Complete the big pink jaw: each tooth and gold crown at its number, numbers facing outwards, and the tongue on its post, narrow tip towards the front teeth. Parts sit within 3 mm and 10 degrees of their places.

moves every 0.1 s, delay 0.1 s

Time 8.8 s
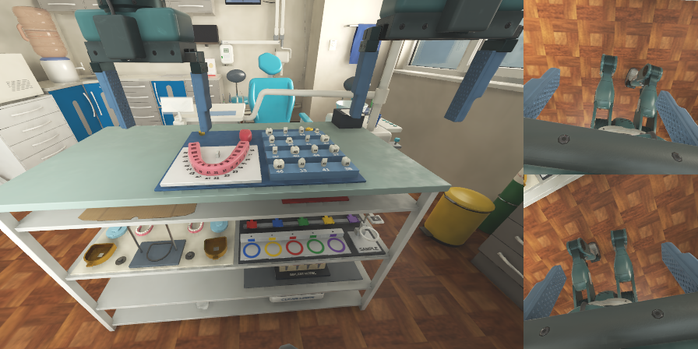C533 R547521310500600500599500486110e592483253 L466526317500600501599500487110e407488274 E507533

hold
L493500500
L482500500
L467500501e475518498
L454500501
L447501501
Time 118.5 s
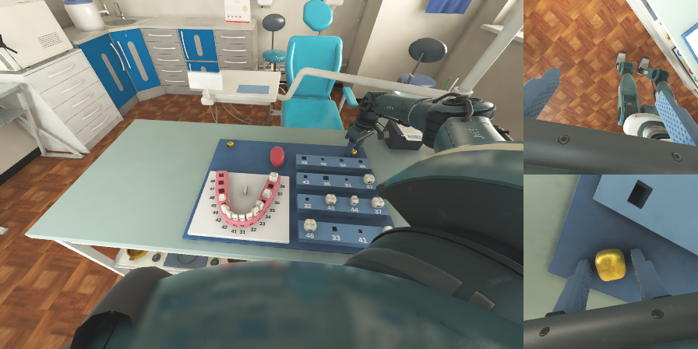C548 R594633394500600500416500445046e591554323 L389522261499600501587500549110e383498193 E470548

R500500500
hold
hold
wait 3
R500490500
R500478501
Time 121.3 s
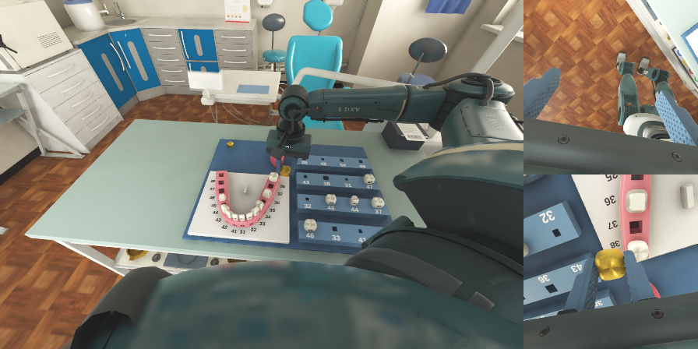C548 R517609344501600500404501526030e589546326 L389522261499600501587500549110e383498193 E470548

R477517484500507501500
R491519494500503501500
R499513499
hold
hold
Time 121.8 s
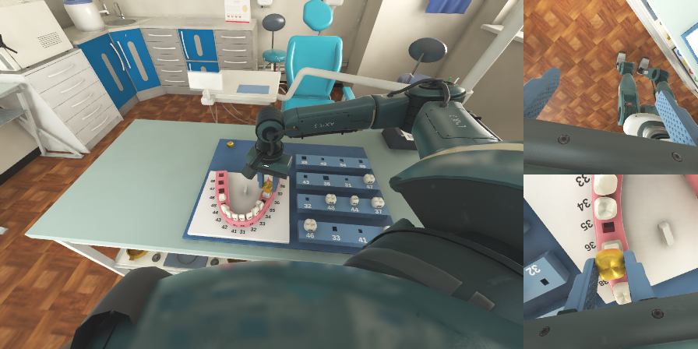C548 R507616337501600500407501538030e579549331 L389521261499600501587500549110e383498193 E470548

hold
R500501501
R499503501500499500500
R498504500500498500500
R499505500
R500506500
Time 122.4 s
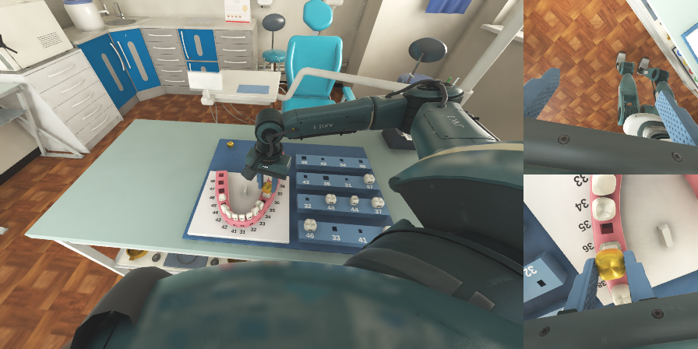C548 R506617337500600500407500536030e579550331 L389521261499600501587500549110e383498193 E470548

R501506500
R501506500
R500506500
R500505500
R500505500
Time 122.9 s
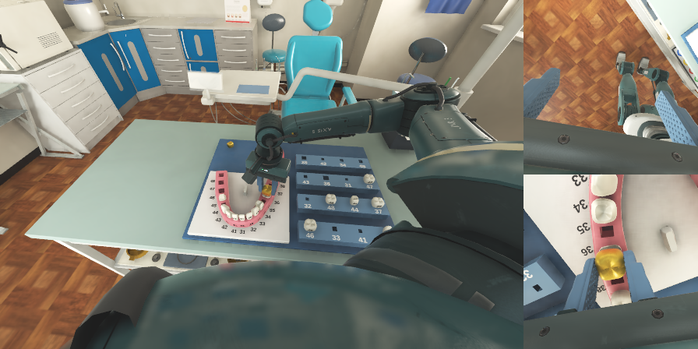C548 R506621337500600500407500536030e579551331 L389521261499600501587500549110e383498193 E470548

hold
hold
R500500500501500500510
R500500500501500500509
R500500500500500500500
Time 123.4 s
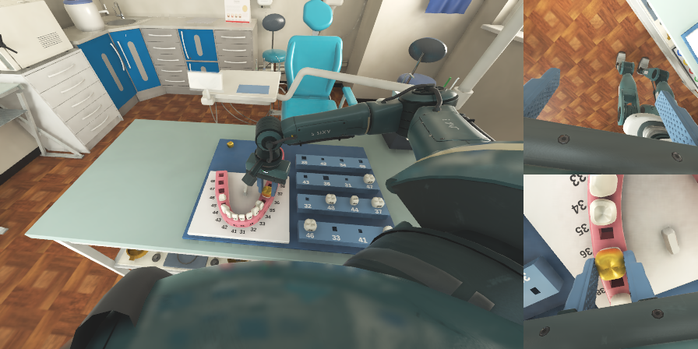C548 R506622338500600500407500536031e579552331 L389521261499600501587500549110e383498193 E470548

hold
hold
R500494500
R500485500500500500504
R506475500500496500500
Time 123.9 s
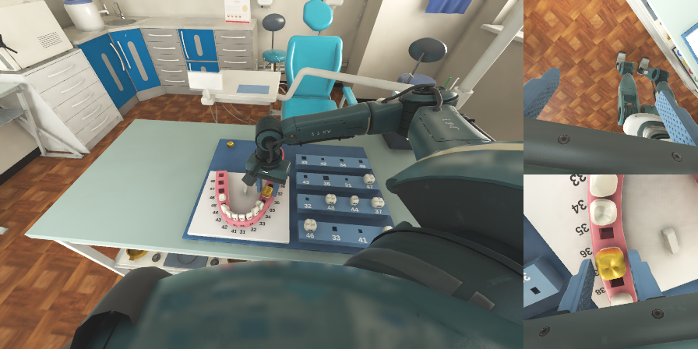C548 R506621337500600500407500536039e579551331 L389521261499600501587500549110e383498193 E470548

R514467499500490500500
R528472498500482500500
R542487497500474500500
R550498496500470500500
R552501496500469499500
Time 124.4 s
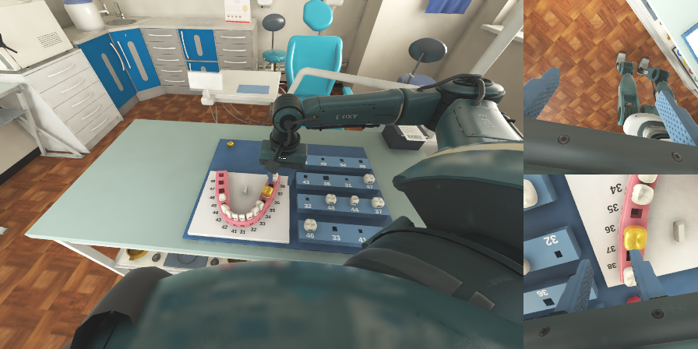C548 R518609336500600501401500511043e591546325 L389522261499600501587500549110e383498193 E470548

R553500496500468499500
R553500496500468499500
R553500496500468500500
R552500496500469500500
R551500496500469499500
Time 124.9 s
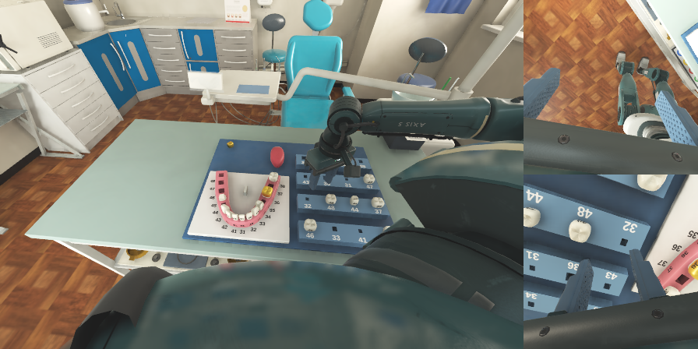C548 R546609333500600501411500454043e613541302 L389521261499600501587500549110e383498193 E470548

R552500496500468499500e521494454
R552500496500468499500e517494453
R552501496500468500500e511492458
R551503496499469499500e509491462
R547507496500470499500e505493469
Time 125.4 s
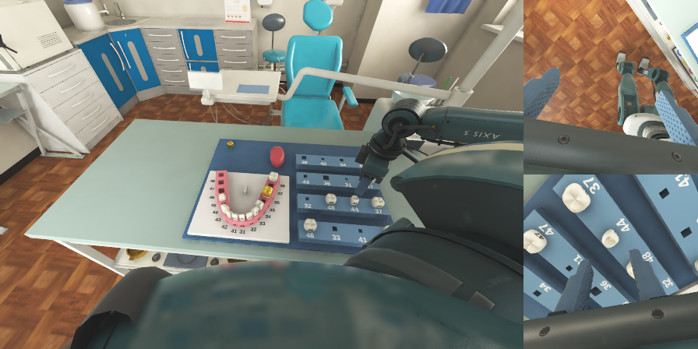C548 R574609331499600501451500413043e623536277 L389521261499600501587500549110e383498193 E470548

R534512497500475500500e502494482
R519517498500482500500e500498495
R507513500500490499500e500501501
R501506500500496499500
R500501500
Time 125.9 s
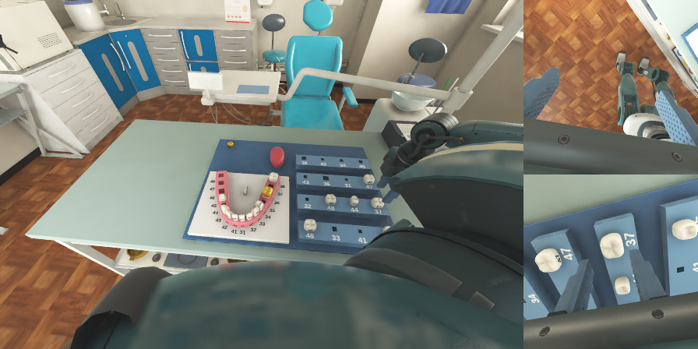C548 R589616329499600501488500401043e624534268 L389522261499600501587500549110e383498192 E470548

hold
hold
R500503500
R500509499
R500516499
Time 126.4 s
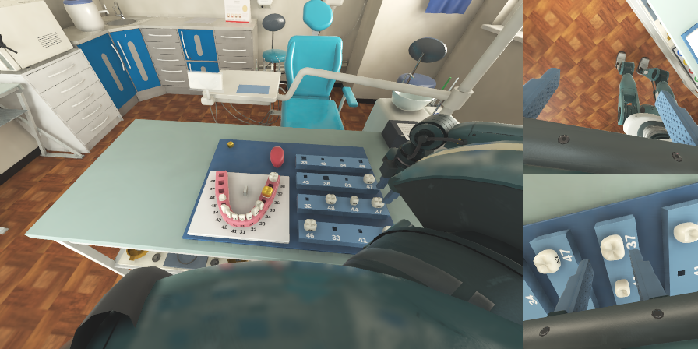C548 R589617329500600501489501401043e624534269 L389522261499600501587500549110e383498193 E470548

R500522498
R500521499
R500516499
R500510500
R500504500
